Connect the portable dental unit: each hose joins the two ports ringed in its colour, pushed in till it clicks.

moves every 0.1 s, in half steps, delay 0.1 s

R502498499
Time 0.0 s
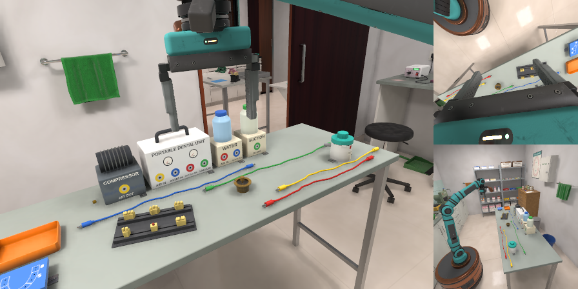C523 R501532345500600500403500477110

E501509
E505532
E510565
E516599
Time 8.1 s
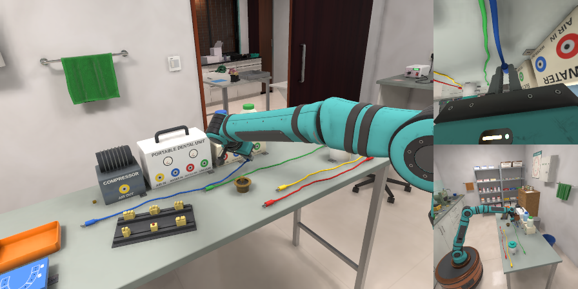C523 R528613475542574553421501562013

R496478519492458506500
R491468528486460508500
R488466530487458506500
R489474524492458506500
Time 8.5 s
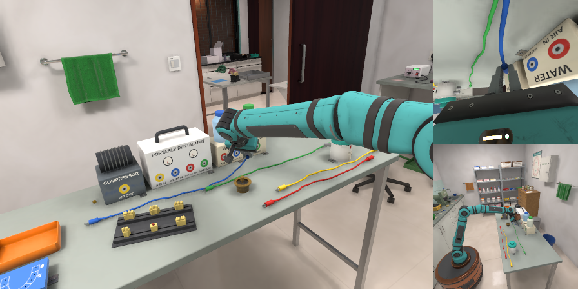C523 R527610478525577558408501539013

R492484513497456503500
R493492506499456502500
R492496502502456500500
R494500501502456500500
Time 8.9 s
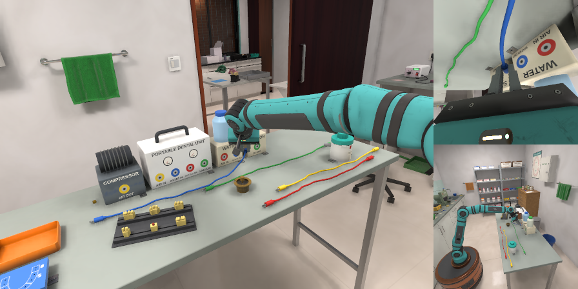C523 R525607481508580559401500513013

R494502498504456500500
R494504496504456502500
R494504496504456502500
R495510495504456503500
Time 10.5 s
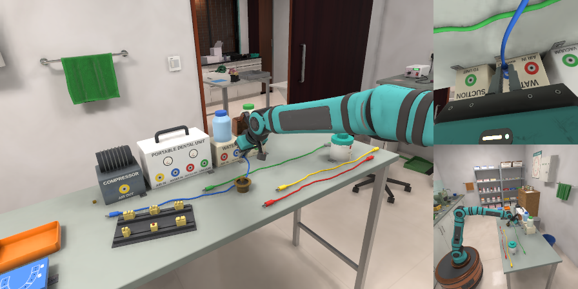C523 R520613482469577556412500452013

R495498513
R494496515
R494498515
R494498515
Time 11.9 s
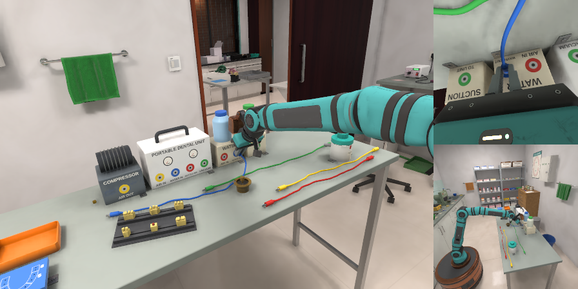C523 R518613487470578554412499452013

R501494498
R505494496
hold
hold
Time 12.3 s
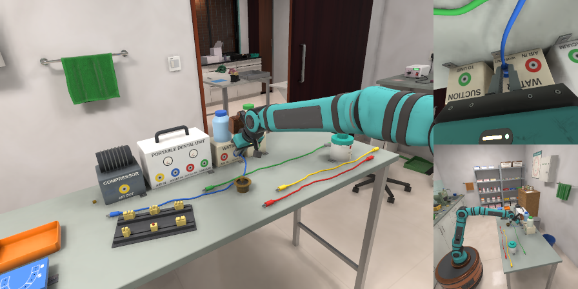C523 R518613487469577556412500452013

R504496497500500500525
R503496499
hold
hold
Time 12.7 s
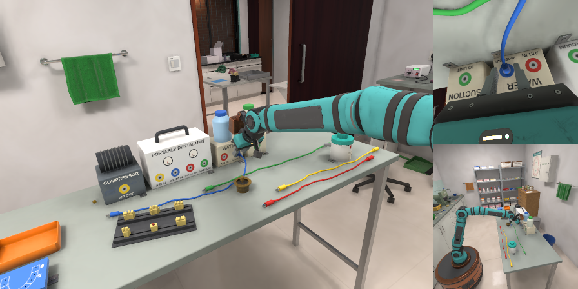C523 R518613487469577556412500452038

hold
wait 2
R498474487500498500500
R492452473500494500500
R467438452500482500500
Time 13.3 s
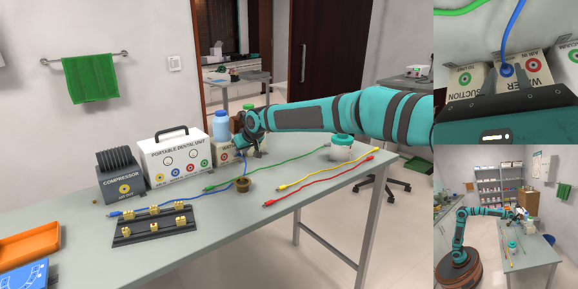C523 R518613487469577555413500451038

R442444437498472499500
R415460428498462499500
R402476427498458499500
R396490425498456499500
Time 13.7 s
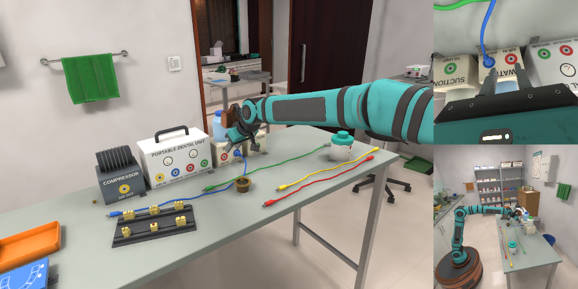C523 R509603477462578550421500439038

R393500427498456499500
R391506428499456501500
R392508427498456501500
R392510426500456503500
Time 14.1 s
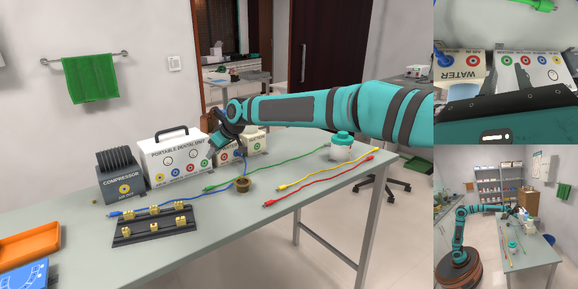C523 R490603464451579538440501420038

R393510424499456503500
R392510423500456504500
R394508422501456506500
R394504422502456510500
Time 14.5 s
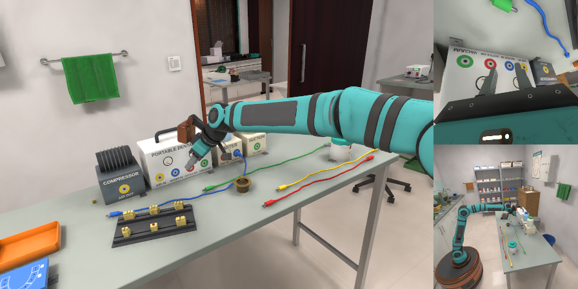C523 R470605451442578523463500407038

R395500420501456510500
R394498421500456510500
R393496423500456510500
R392494427499456510500
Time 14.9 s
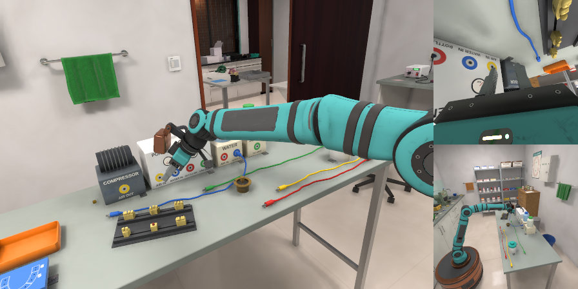C523 R450606437434575507489500401038

R391494428500456508500
R392496431500456506500
R394498433499458506500
R404502441497462506500
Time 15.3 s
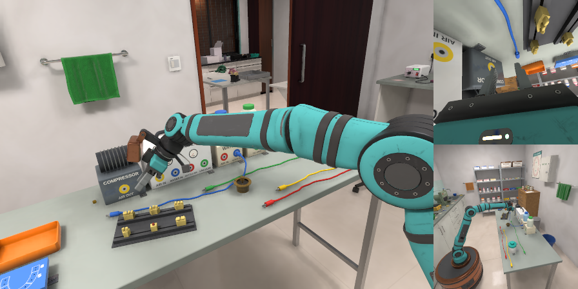C523 R431605424431572489517501401038

R417506450497466505500
R441514461499474504500
R461518473499482504500
R480512485
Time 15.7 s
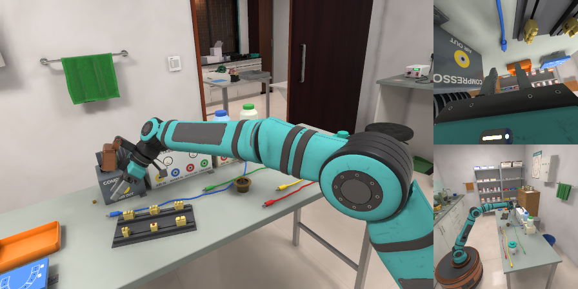C523 R415607415434570474537500407038

hold
hold
hold
R519504502501506498489
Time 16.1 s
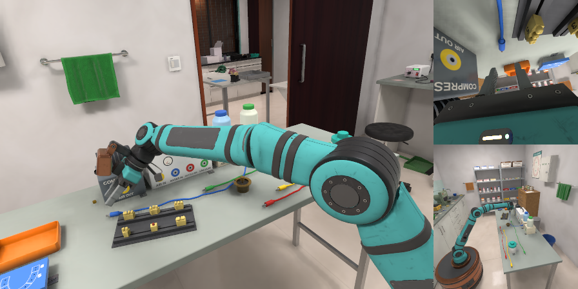C523 R412609413434569471541500409038

R531514505501510498500
R525536502501510498500
R507556499501508498500
R495562496
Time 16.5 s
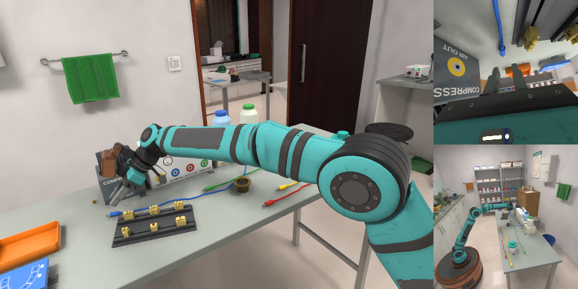C523 R416612414434570474537500407027

R495548496
R499524497
hold
hold
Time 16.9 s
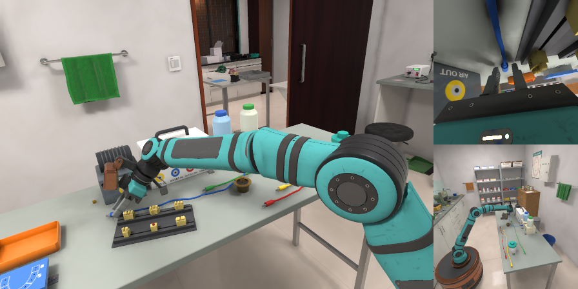C523 R414622413434571475535500406027

hold
R503496499500500500473
hold
hold
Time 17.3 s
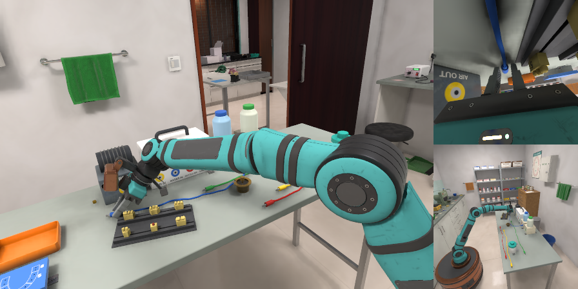C523 R414622413434571475535500406015

hold
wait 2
R501470498501502498500
R501440498501506496500
R501404498503514491500
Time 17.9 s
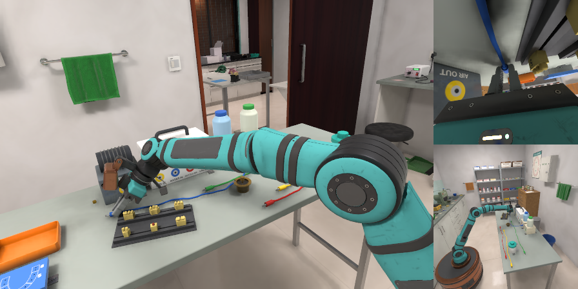C523 R414620413434571476534500406013

R503384497505522485500
R507372498506528481500
R513368498506530481500
R521370499505530481500
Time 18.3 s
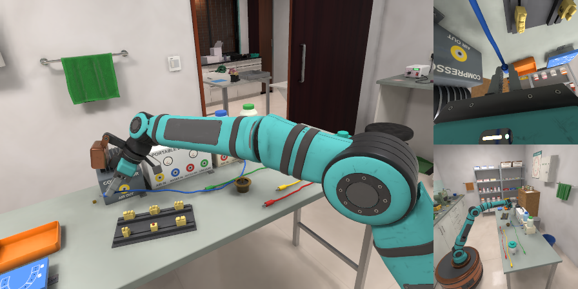C523 R415600413439578486521500402013

R529372496504528480500
R541374496503526480500
R549374495502524482500
R560380494501522482500
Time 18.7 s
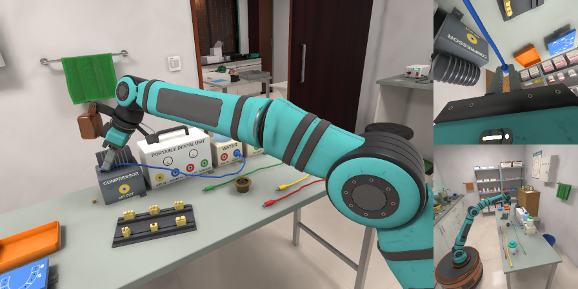C523 R420577413447585498504500400013

R570386494500518484500
R580392493500514486500
R590398494500512490500
R596406494500510492500
